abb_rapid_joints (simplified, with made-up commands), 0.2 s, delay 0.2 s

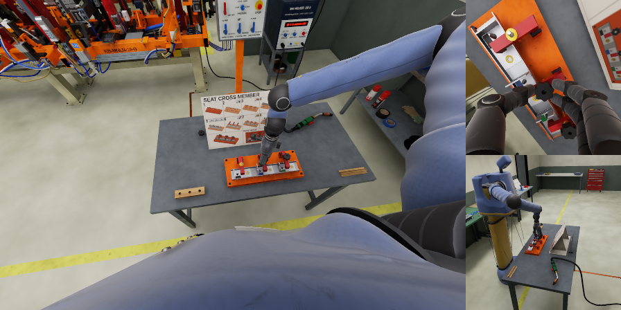R joints 94 45 -123 128 -64 -15 -159, 534 -234 106, 0 1 -100, 84 -54 -1, 29, tips 0 -27 177, 15 25 178, -15 25 179. Torso joints 862. Base. Head -8 58. Camera 125 -16 842, 52 -7 -85, -14 -99 0
MoveAbsJ [94.0,45.3,-123.0,127.5,-63.6,-15.5,-159.4], v10, fine, tool0;
g_MoveTo 29.4;
Set_thumb [0.0,-26.8,177.0];
Set_index [15.2,25.1,178.3];
Set_middle [-15.2,25.2,178.5];
Set_torso [861.6];
Set_base [0.0,0.0,0.0];
Set_head [-7.9,58.1];

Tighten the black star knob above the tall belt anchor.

MoveAbsJ [93.1,45.4,-121.9,127.5,-64.6,-16.1,-141.1], v30, fine, tool0;
g_MoveTo 13.3;
Set_thumb [0.0,-24.1,175.9];
Set_index [15.2,18.5,177.8];
Set_middle [-15.2,21.5,177.8];
Set_torso [862.5];
